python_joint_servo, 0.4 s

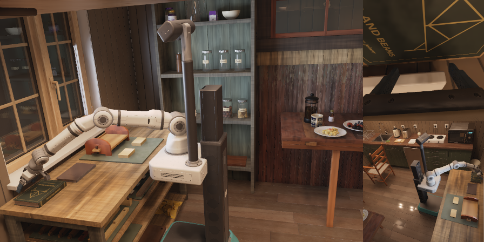R joints -35 71 50 142 -31 59, 794 421 52, 61 4 -79, -6 100 0, 100. Torso joints 487. Base. Camera -544 1522 839, 34 -89 -31, -94 -33 -7
arm.servo_j([-0.604, 1.243, 0.875, 2.480, -0.539, 1.038])
arm.gripper.move(0.100)
torso.move(0.487)
base.move(0.000, 0.000, 0.000)

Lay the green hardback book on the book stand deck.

arm.servo_j([-0.600, 1.291, 0.833, 2.482, -0.527, 1.026])
